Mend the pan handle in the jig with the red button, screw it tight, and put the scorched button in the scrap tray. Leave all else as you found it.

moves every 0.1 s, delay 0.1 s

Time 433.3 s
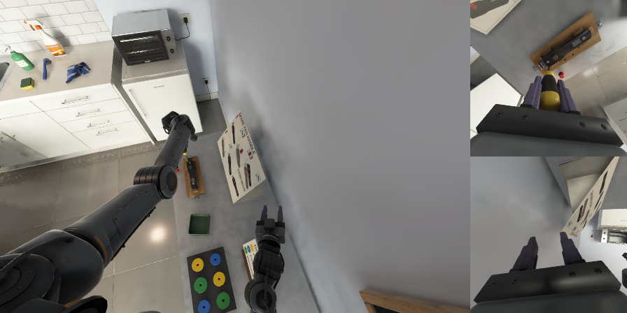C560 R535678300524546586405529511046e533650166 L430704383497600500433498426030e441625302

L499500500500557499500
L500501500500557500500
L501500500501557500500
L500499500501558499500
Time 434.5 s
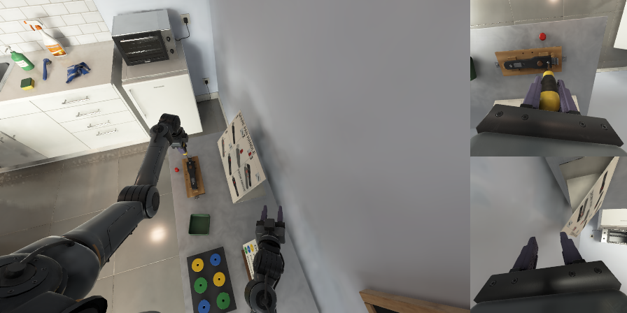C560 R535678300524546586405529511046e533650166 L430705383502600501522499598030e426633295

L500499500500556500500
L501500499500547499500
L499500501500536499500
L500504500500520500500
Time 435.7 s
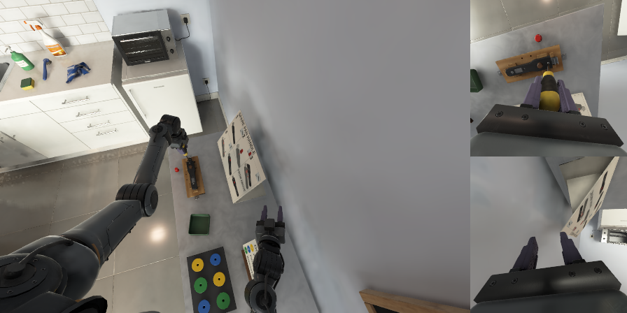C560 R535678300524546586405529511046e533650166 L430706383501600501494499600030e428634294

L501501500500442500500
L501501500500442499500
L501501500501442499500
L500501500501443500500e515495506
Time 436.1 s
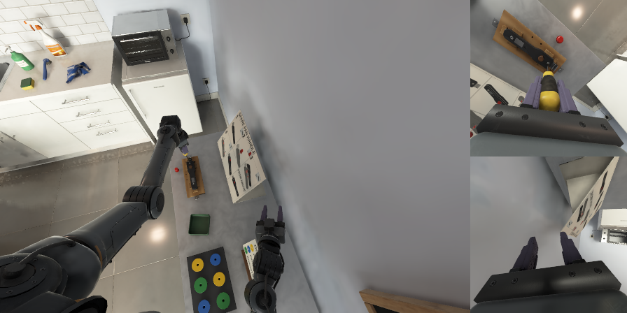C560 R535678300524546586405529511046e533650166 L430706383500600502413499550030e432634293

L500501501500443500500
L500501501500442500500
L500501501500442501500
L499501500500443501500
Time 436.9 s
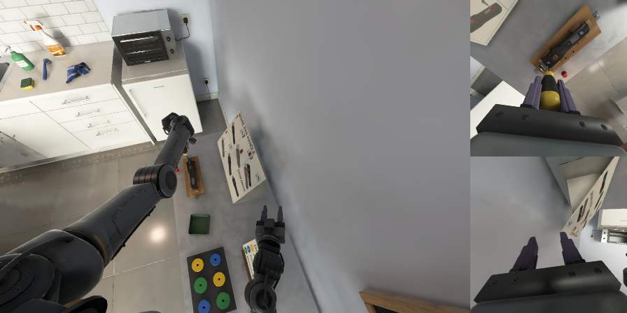C560 R535678300524546586405529511046e533650166 L430706383499600499467498406030e442620306

L499500499500443500500
L500500500500443501500
L500500500500444501500
L500500499500452500500
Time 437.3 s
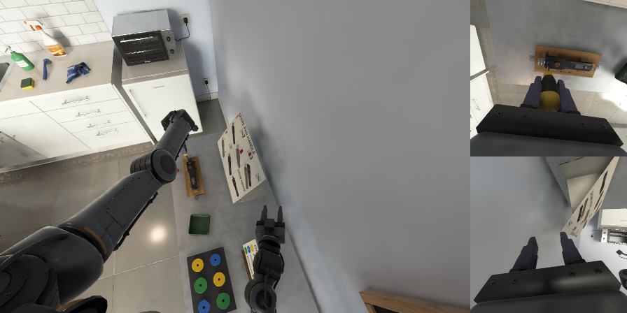C560 R535678300524546586405529511046e533650166 L430706383499600498549499413030e442613312

L500500499500463500500
L500500500500480500500
L500500500500493500500
hold
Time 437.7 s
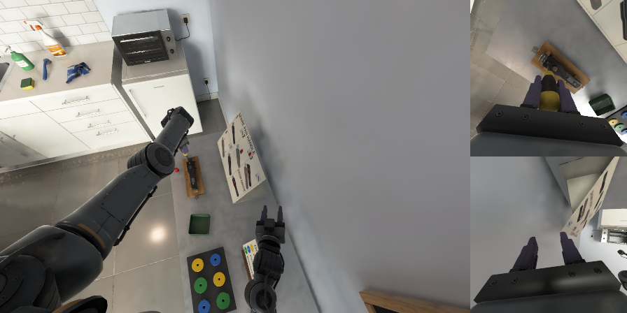C560 R535678300524546586405529511046e533650166 L430706383500600498570499428030e441611313

hold
L500496500499501500500
L500492500499503500500
L500493501499515500500
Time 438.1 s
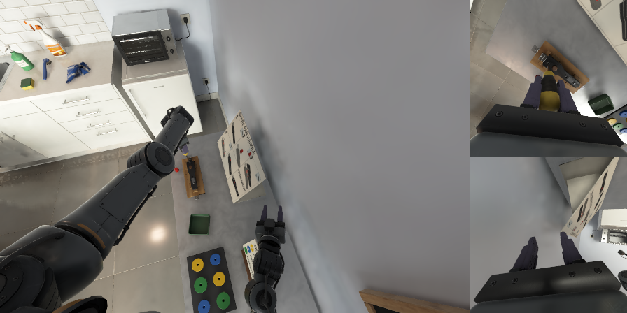C560 R535678300524546586405529511046e533650166 L430705383500600498569498427030e442610313

L500498500500529500500
L499500500500543500500
L500500500500553500500e505517488
L500500501500557500500
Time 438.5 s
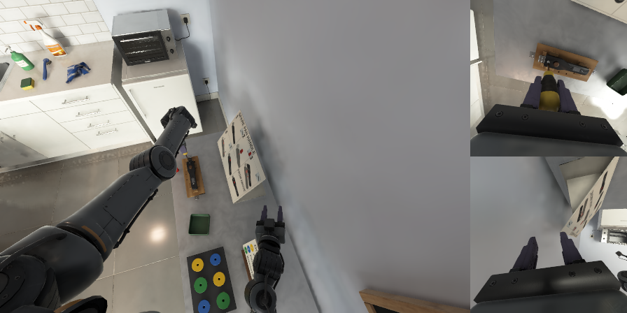C560 R535678300524546586405529511046e533650166 L430704383498600498504498400030e443614311

L501501500500557500500
L500500500500557500500
L500500500500558499500
L500500500500558499500
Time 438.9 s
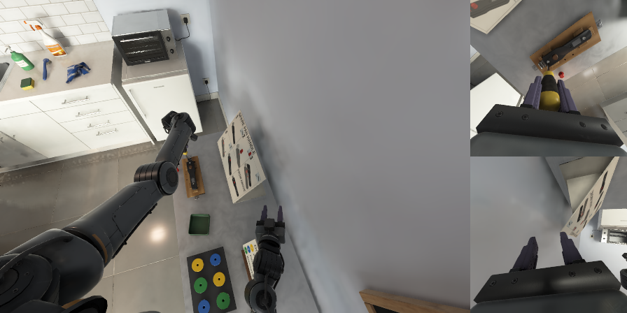C560 R535678300524546586405529511046e533650166 L430704383497600500433498426030e442623304

L500500500500557500500
L500500501500557500500
L500500500500557499500
L500499500501557499500
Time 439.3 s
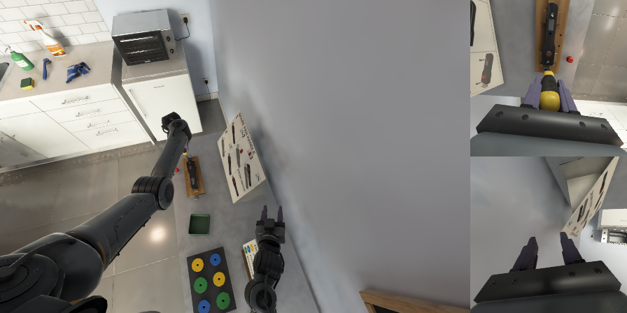C560 R535678300524546586405529511046e533650166 L430704383499600502401498514030e438631297

L500500500501558500500
L500500500500558500500
L499499501500557500500
L500499500500557499500
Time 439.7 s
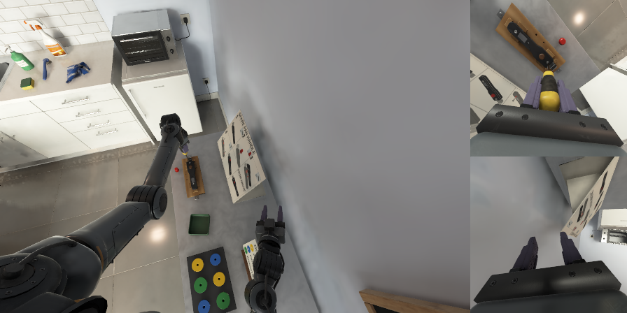C560 R535678300524546586405529511046e533650166 L430704383500600502439498579030e432635293

L500500500500557499500
L500500500500557499500
L500500500500557500500
L500500500500557500500
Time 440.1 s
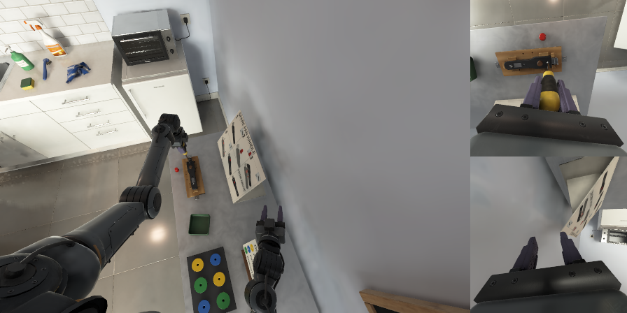C560 R535678300524546586405529511046e533650166 L430704383502600501522499598030e428634294

L500500500500556499500
L500499500500548499500e493493507
L500500500500536499500
L501504500500520500500
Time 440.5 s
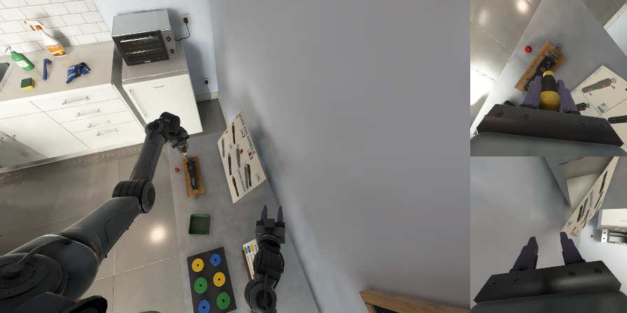C560 R535678300524546586405529511046e533650166 L430705383502600499583498556030e424631297

L499507500500504500500
L500506500500486500500
L500502500500471500500
L501500500500457500500
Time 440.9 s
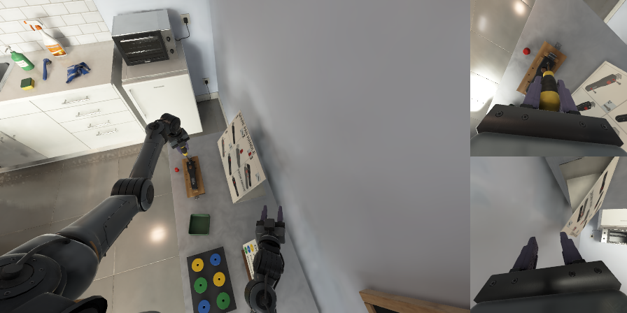C560 R535678300524546586405529511046e533650166 L430706383503600500564498577030e425631297

L500500500500446500500
L500500500500443500500
L500500500500442500500
L501500501500442500500
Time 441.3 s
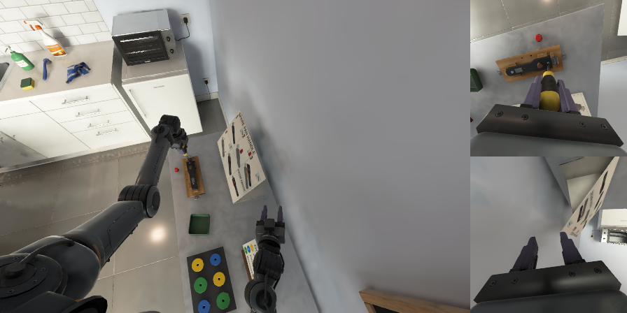C560 R535678300524546586405529511046e533650166 L430706383502600502493498600030e429634293

L500500501500443500500
L500500501500443500500
L500500500500443500500
L500500501500443500500e515493508
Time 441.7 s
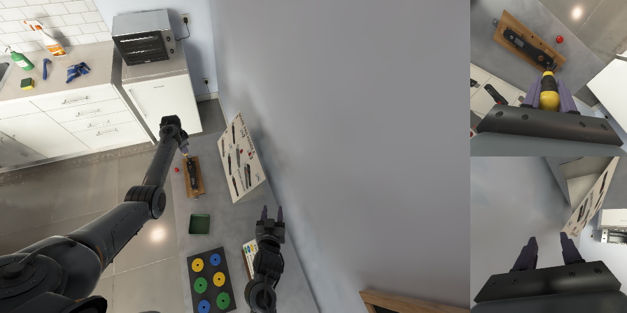C560 R535678300524546586405529511046e533650166 L430706383499600502413499550030e434634294

L500500501501443500500
L500500501501442500500
L499500501500442500500
L499500501500443500500
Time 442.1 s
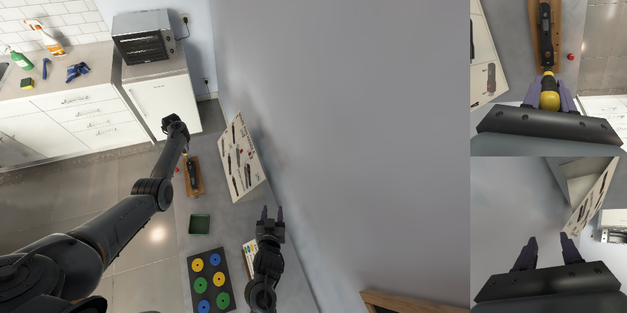C560 R535678300524546586405529511046e533650166 L430706383499600501403499475030e440628300

L499500500500443501500
L499500500500442501500
L499500500500443500500
L499500500500443500500
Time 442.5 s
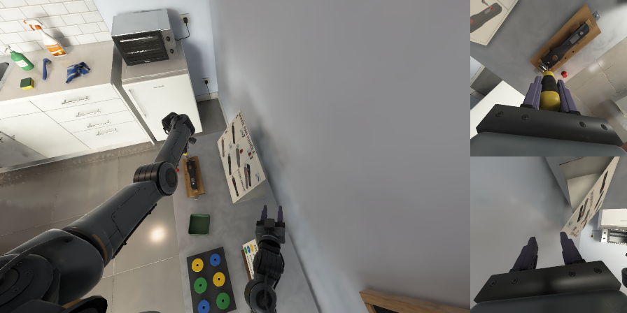C560 R535678300524546586405529511046e533650166 L430706383499600499457498410030e443619307

L499500499500443501500
L500500499500443501500
L500500499500444500500
L500500499500452500500
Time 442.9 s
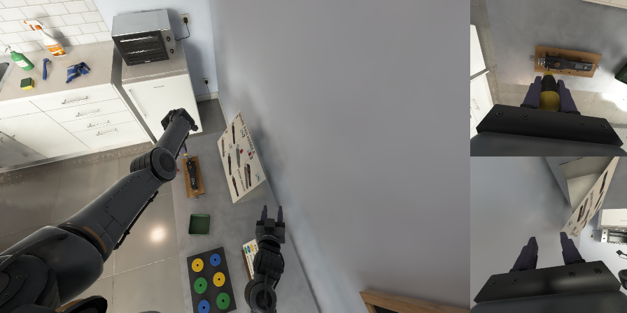C560 R535678300524546586405529511046e533650166 L430706383500600498541499409030e442612312

L500500500500463500500
L500500500500480500500
L500500500500494500500
hold
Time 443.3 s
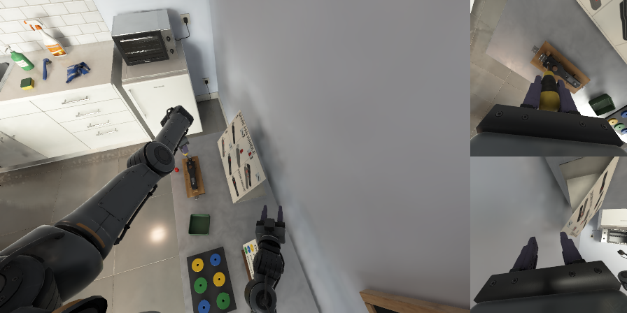C560 R535678300524546586405529511046e533650166 L430706383500600498570499428030e442610313

hold
L500496500499500500500
L500492500499502500500
L499493501500515500500
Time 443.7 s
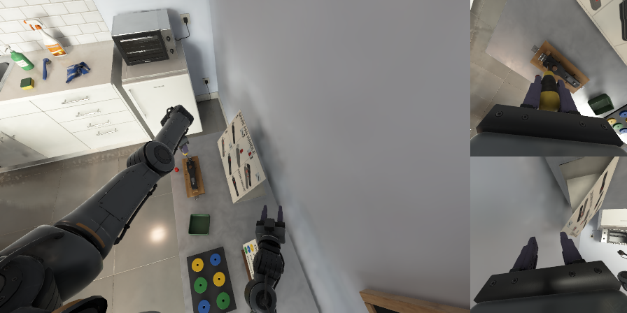C560 R535678300524546586405529511046e533650166 L430704383500600498567498425030e442610314

L500497500500530500500
L500500500500543500500
L500500500500552500500
L500500500500557500500
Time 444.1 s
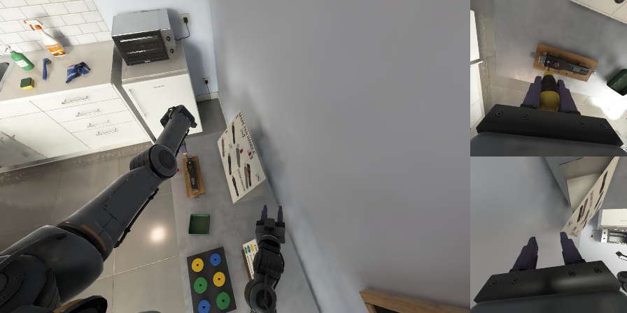C560 R535678300524546586405529511046e533650166 L430704383498600498515498401030e443613311

L501500500500558500500
L500500501500557500500
L500500501500558500500
L500500500500558500500
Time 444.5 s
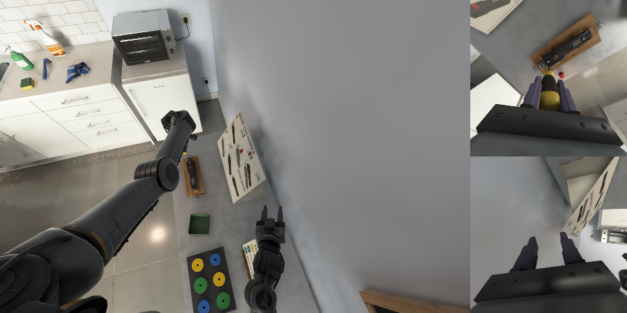C560 R535678300524546586405529511046e533650166 L430704383497600500433498425030e443621306

L500500500500557500500
L500500500500557500500
L499500500500558500500
L500500500500558499500
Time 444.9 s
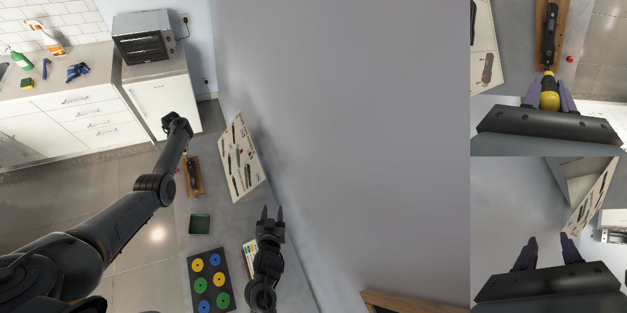C560 R535678300524546586405529511046e533650166 L430704383498600502400498504030e439629298

L500500500500557499500
L500500500500557500500
L500500500501557500500
L500499500501557499500
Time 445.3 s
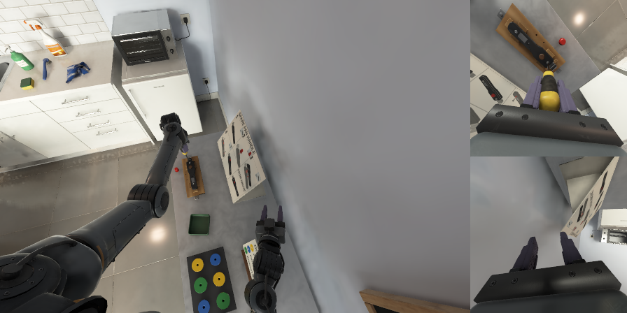C560 R535678300524546586405529511046e533650166 L430704383500600502448498585030e434634293

L500500500500557499500
L500500501500557500500
L500500500500557500500
L500500499500557500500
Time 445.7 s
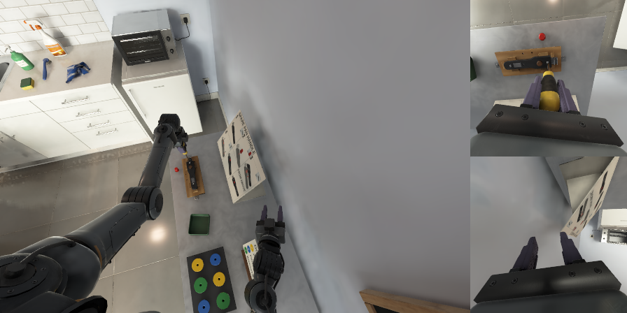C560 R535678300524546586405529511046e533650166 L430704383501600501522499598030e429634293

L500500500500556499500
L500499501500548499500
L500500500500537499500
L500504500500520500500
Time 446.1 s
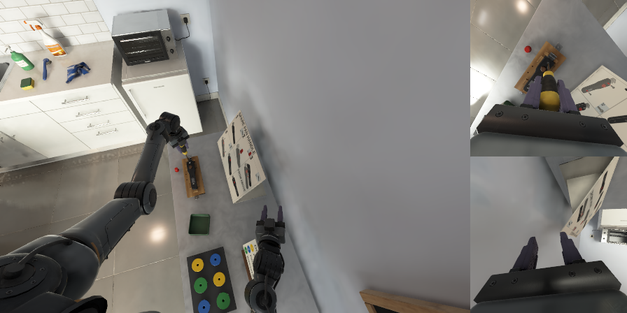C560 R535678300524546586405529511046e533650166 L430704383502600499583498556030e425632296

L500507500500504500500
L500505500500486500500
L500502500500470500500
L500500500500456500500
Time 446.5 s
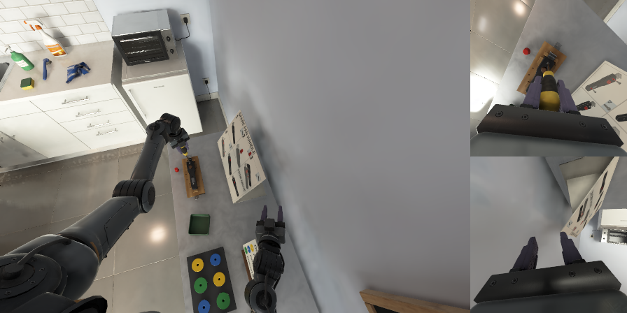C560 R535678300524546586405529511046e533650166 L430706383502600500564498577030e425632296

L500500500500447500500
L500500501500443500500
L500500501500442500500
L500500500500443500500e514501498
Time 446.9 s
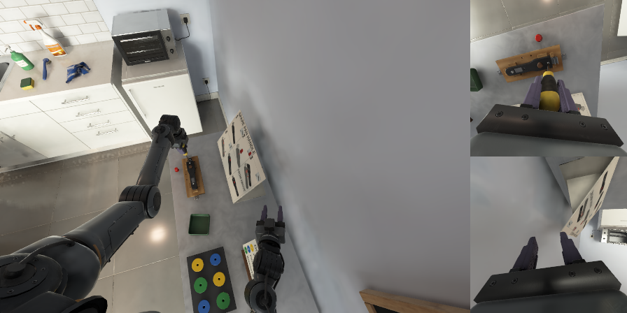C560 R535678300524546586405529511046e533650166 L430706383502600502493499600030e430634293

L500500500500443500500
L501500500500443500500
L501500501500443500500
L500500501500442500500
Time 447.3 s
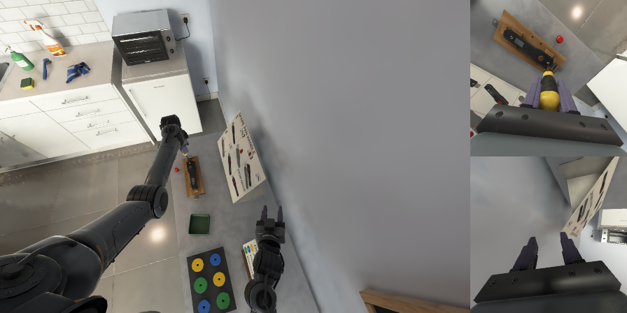C560 R535678300524546586405529511046e533650166 L430706383500600502419498559030e435633295

L500500501500442500500
L499500501500443500500e514483516
L499500501500443500500
L500500500500443501500
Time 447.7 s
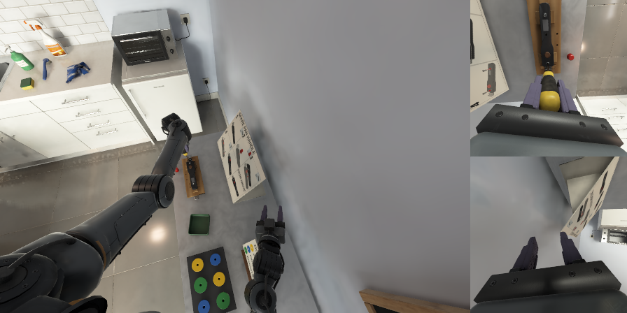C560 R535678300524546586405529511046e533650166 L430706383498600500406499465030e441626302

L500500500500443501500
L499500500500442500500
L499500500500442500500
L499500500500443500500
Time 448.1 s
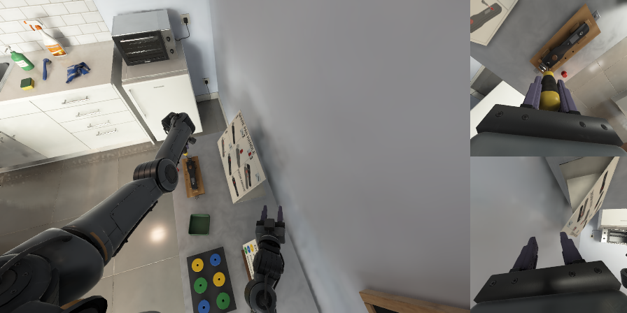C560 R535678300524546586405529511046e533650166 L430706383499600499467498406030e443617309

L499500500500443500500
L500500499500443500500
L500499499500444500500
L500499500500452500500
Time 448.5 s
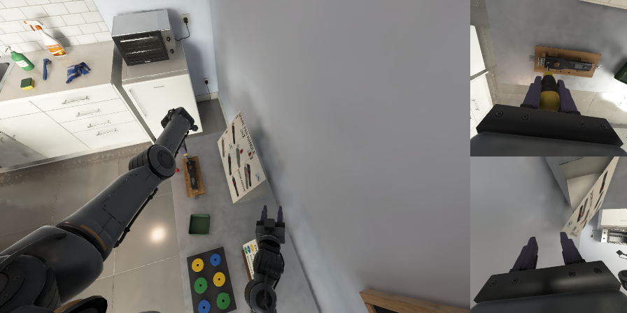C560 R535678300524546586405529511046e533650166 L430706383500600498541498409030e442611313

L500499500500464500500
L500500501500480500500
L500500500500493500500
hold
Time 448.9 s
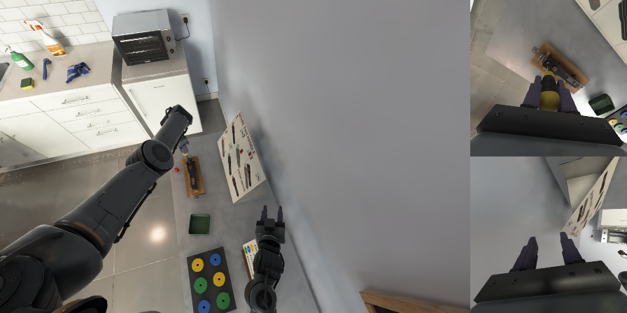C560 R535678300524546586405529511046e533650166 L430706383501600498570498428030e441609314

hold
hold
L500499501
L500495501499500500500
L500490501
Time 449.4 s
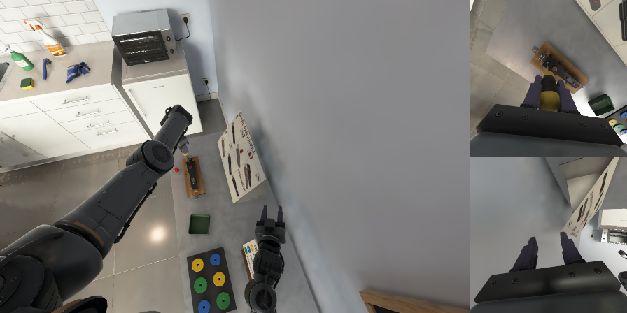C560 R535678300524546586405529511046e533650166 L430706383501600498570498428030e441609315

L500487500
L501487499
L500485500
L499482501
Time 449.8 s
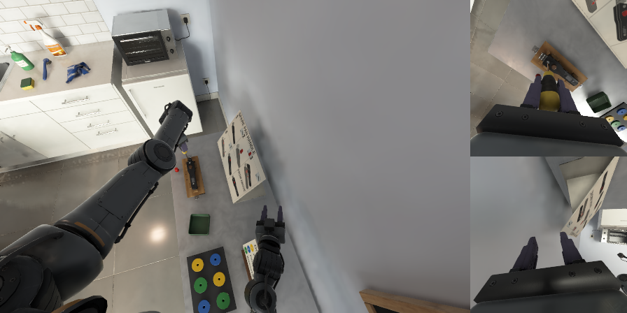C560 R535678300524546586405529511046e533650166 L430699383501600498570498428030e444608314

L500483500
L501487499
L500493500
L500497501500499500500
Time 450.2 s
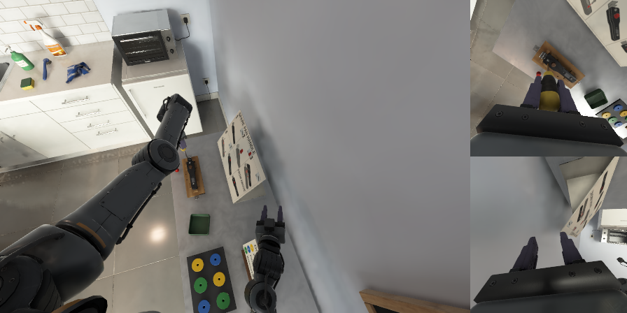C560 R535678300524546586405529511046e533650166 L430694383501600498570498428030e446608314

hold
hold
hold
B500500503
